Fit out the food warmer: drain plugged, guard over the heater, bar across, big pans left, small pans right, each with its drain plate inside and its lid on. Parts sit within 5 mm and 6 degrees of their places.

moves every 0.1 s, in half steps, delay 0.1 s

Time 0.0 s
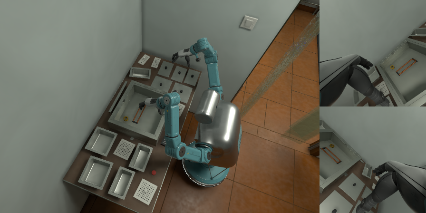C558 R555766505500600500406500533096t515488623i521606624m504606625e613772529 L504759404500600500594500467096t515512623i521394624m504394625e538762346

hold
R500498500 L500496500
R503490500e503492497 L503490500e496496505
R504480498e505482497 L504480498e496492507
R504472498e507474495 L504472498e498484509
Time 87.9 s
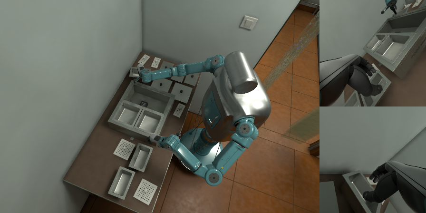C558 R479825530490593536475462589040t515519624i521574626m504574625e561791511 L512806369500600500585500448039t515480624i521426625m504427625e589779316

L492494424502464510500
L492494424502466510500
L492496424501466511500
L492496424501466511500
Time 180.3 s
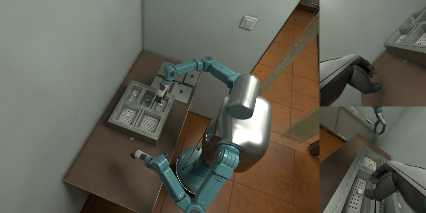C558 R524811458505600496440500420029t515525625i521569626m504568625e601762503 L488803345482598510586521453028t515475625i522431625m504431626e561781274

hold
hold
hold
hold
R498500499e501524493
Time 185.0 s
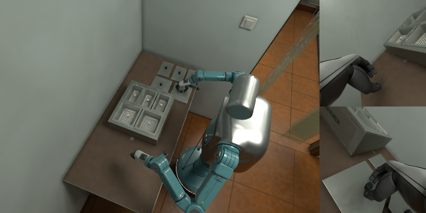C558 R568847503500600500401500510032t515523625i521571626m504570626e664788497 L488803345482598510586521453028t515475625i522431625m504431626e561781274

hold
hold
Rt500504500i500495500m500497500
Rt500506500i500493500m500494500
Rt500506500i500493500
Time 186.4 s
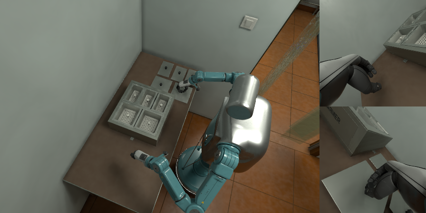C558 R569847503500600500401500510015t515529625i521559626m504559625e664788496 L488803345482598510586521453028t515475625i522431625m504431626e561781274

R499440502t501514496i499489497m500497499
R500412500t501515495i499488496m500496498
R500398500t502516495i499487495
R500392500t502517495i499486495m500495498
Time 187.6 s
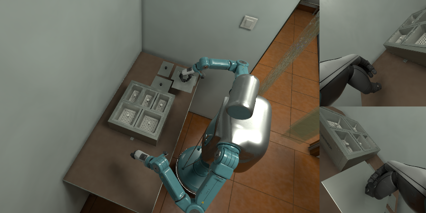C558 R569811504500600500401500510014t514530624i521559626m504559625e665771506 L488803345482598510586521453028t515475625i522431625m504431626e561781274

B517500500
B532501500
B544501500
B547501500
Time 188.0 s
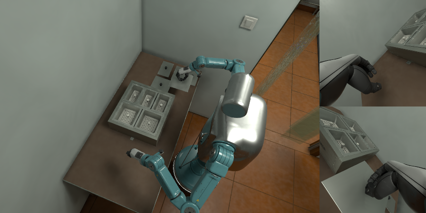C558 R560811507499600500401499510014t514530625i521559626m504559625e658771509 L479803349482598510586521453028t515475625i522431625m504431626e554781276

B542501500
B529501500
hold
hold
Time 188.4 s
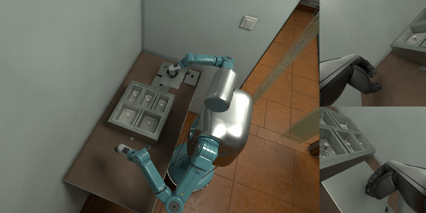C558 R543811512500600500401500510014t514530624i521559626m504559625e641771515 L463804354483598510586520453028t515475625i522431625m504431626e537781282

hold
hold
hold
hold
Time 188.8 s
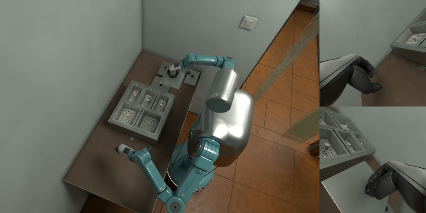C558 R545811512500600500401500510014t514530624i521559626m504559625e641771515 L464803354482598510586521453028t515475625i522431625m504431626e537781282

hold
hold
hold
hold
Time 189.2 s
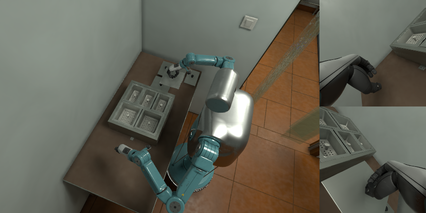C558 R545811512500600500401500510014t514530624i521559626m504559625e641771515 L464803354482598510586521453028t515475625i522431625m504431626e537781282

R500498500
R491498489
R471496472
R451494452498500499500e440524508
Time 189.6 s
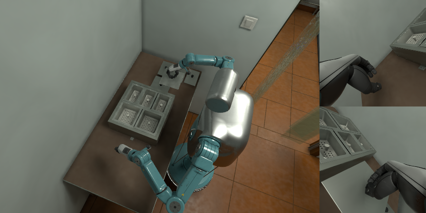C558 R543811510500600500401500510014t514530625i521559626m504559625e640771515 L464803354482598510586521453028t515475625i522431625m504431626e537781282

R433492437496502499500e413552496
R421492426496502499500
R417490422496500499500
R418490421
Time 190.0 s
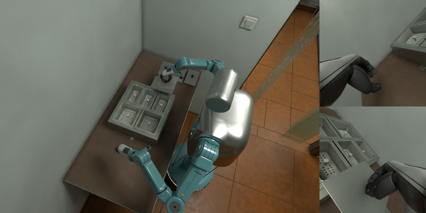C558 R529810497501600498401501511014t514530624i521559626m504559625e623780515 L464803354482598510586521453028t515475625i522431625m504431626e537781282

R418488421497500500500
R418488421497500500500
R420490422497500500500t503518495m501496499
R420490422
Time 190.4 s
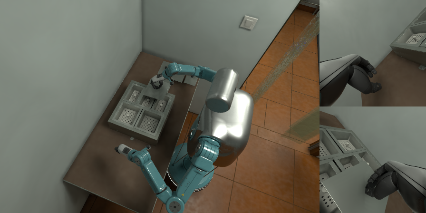C558 R512808480502600496401503511014t514530624i521559626m504559625e599789507 L464803354482598510586520453028t515475625i522431625m504431626e537781282

R420490422
R420490422
R421490420500502503500
R421490420500502506500
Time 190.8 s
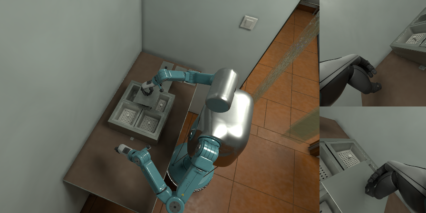C558 R495806463502600495401503511014t514530625i521559626m504559626e578789495 L464803354482598510586520453028t515475625i522431625m504431626e537781282

R420492422
R420492422502500504500
R420492422503500505500
R423496424502500507500
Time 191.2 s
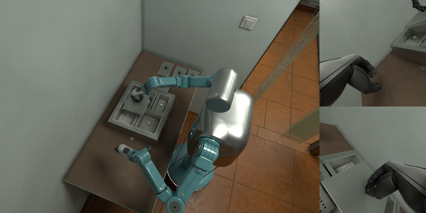C558 R478804446500600496401500512014t514530625i521559626m504559626e562785480 L464803354482598510586520453028t515475625i522431625m504431626e537781282

R429508430
R445522447e468476451
R470534471500500503500e487486481
R489532491e499498502
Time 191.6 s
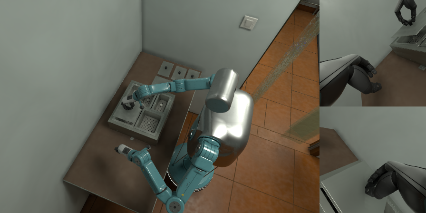C558 R464807433498600498401498512014t514531625i521559626m504559626e552779466 L464804354482598510586520453028t515475625i522431625m504431626e537781282

R498516499e503502505
Re502502504
R499500502
hold
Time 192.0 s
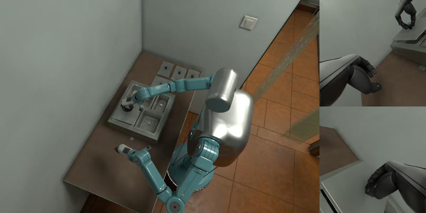C558 R464810432497600497401498512014t514531625i521559626m504559626e552778466 L464803354482598510586521453028t515475625i522431625m504431626e537781282

hold
hold
R496514499499502507500
R493530496499504510500
R495532496499502507500
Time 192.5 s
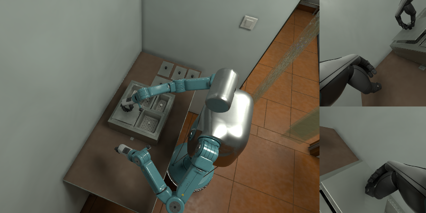C558 R463811432495600497401496513014t514531625i521559626m504559626e552779466 L464803354482598510586521453028t515475625i522431625m504431626e537781282

R497522497
R502512501
R506506502
R507502504
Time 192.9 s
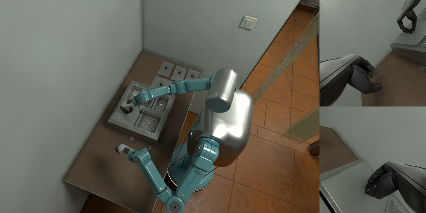C558 R462817432492600497401493514014t514530625i521559626m504559626e554782465 L464803354482598510586521453028t515475625i522431625m504431626e537781282

R507500504
R504500501500500497500
R500502500502500494500
R498504499502500494500t504517495m500495498
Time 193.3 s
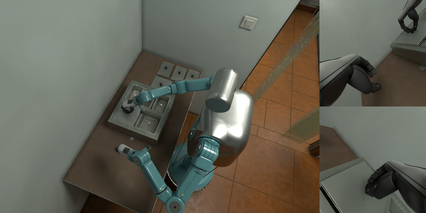C558 R464817433493600497401493514014t514531625i521559626m504559626e554783466 L464803354482598510586521453028t515475625i522431625m504431626e537781282

R498504499502500494500
hold
R500502500
hold
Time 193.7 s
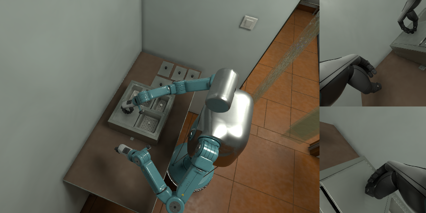C558 R463818432496600498401497513014t514531625i521559626m504559626e553781465 L464803354482598510586521453028t515475625i522431625m504431626e537781282

hold
Rt502509498i500493498m500498499
R500500500t500499500i500499500m500499500
Ri500501500m500501500
R500498500t500499500i499502500m500502500
R500492500t500499500i500502500m500503500
R500482500t500498500i500503500m500503500
R500474500t501492500i500510499m500508500
R500468503t501494500i500508499
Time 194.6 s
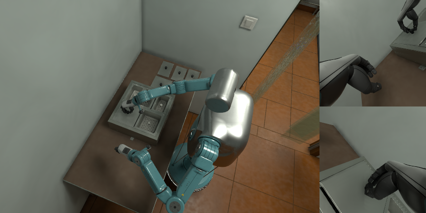C558 R463816432496600498401497513020t514528625i521563627m504562626e553781465 L464803354482598510586521453028t515475625i522431625m504431626e537781282

R508462512498500499500t501498500i500505499
R519462527498500496500
R535478554495500490500i500499500
R551498576491500486500
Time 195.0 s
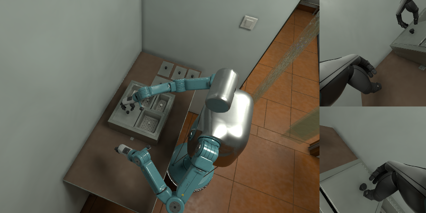C558 R465809435498600498401498514031t515523625i521570626m504569626e553779468 L464803354482598510586521453028t515475625i522431625m504431626e537781282

R560510589487500481500e542512574
R562510594487498481500m500500499
R562510594489498482500
R563512592490498484500
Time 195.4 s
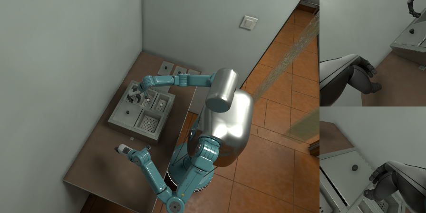C558 R477809452509599490401510513030t515524625i521569626m504569626e561782482 L464803354482598510586521453028t515475625i522431625m504431626e537781282

R561512591493500486500
R561510591495500490500
R564510591497498495500
R564510591
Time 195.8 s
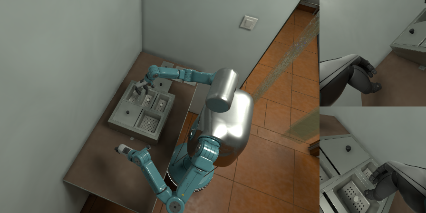C558 R491811472518597485403519511030t515524625i521569626m504569625e572784495 L464803354482598510586521453028t515475625i522431625m504431626e537781282

R566512589505498504500
R566510589508500507500
R566510589509500511500
R566512589511498515500
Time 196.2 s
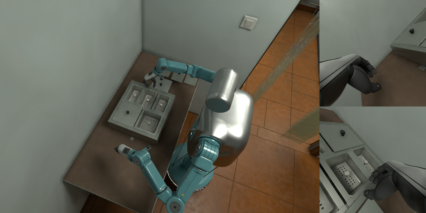C558 R505814491516598487402517511030t515524625i521569626m504569625e589785506 L464803354482598510586521453028t515475625i522431625m504431626e537781282

R565520586512498516500
R564530582512500513500
R554548571511500512500e585482518
R542564558508500509500
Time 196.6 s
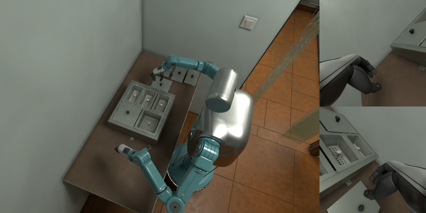C558 R518818510505600496401505511030t515524625i521569626m504569625e610782513 L464803354482598510586521453028t515475625i522431625m504431626e537781282

R530574539505500507500
R519578524
R509568514
R503550505
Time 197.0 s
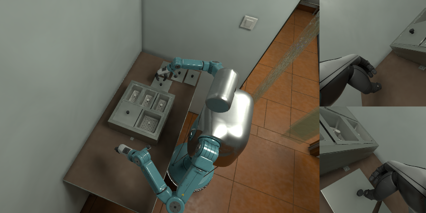C558 R525833519500600499401500511030t515524625i521569626m504569625e621783513 L464803354482598510586521453028t515475625i522431625m504431626e537781282

R502528501
hold
hold
hold
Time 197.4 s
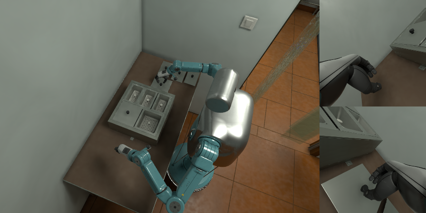C558 R525840520500600499401500511030t515524625i521569626m504569625e621785512 L464803354482598510586521453028t515475625i522431625m504431626e537781282

hold
R500518500i500501499m500501500
R500536500503498500500
R500540500i500501500
R500530500
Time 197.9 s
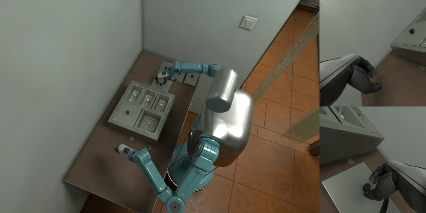C558 R525844520500600500400500510031t515524625i521570625m504570625e620786511 L464803354482598510586521453028t515475625i522431625m504431626e537781282

R502516501
hold
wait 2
Rt500507499i500495500m500496500
hold
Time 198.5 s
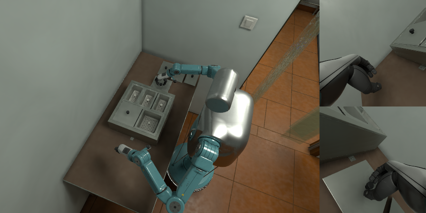C558 R525847520500600501400500510031t515524625i521570625m504570625e620788510 L464803354482598510586521453028t515475625i522431625m504431626e537781282

Rt500506500i500494500m500496501
Rt500504500i500494500m500496500
Rt500498500i500494500m500495500
Ri500496500m500494500
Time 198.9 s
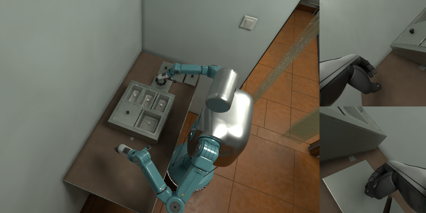C558 R525847520500600501400500510020t515530625i521564626m504565626e620788510 L464803354482598510586521453028t515475625i522431625m504431626e537781282

Ri500499499m500495500
Rm500495500
Rm500494500
Rt500501500m500499500
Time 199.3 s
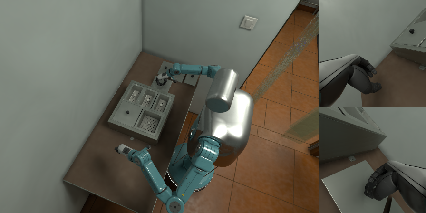C558 R525847520500600501400500510018t515527624i521562625m504559626e620788510 L464803354482598510586521453028t515475625i522431625m504431626e537781282

Rt500506499i500497500m501499499
Rt501509498i500496499
R500486500i500496499m500498498
R497460500t500508498i500495498m500497498
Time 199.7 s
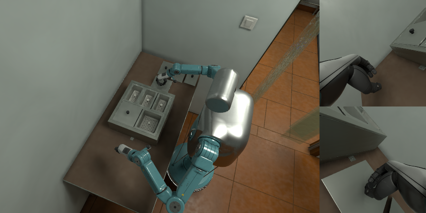C558 R525847520500600501400500510015t515529624i521561625m504558626e620788510 L464803354482598510586521453028t515475625i522431625m504431626e537781282

R499428502t500509498i499494498m500496498
R500404500t501511498i499493498
R498392496t501512497i499492498
R494388489t501514496i500491497m500495498
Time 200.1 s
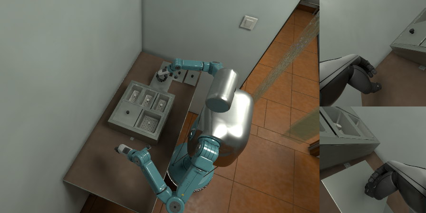C558 R525831520500600501400500510014t515530624i521561625m504558625e621783513 L464803354482598510586521453028t515475625i522431625m504431626e537781282

R488394471
R480404450
R471424430
R463446412498500499500
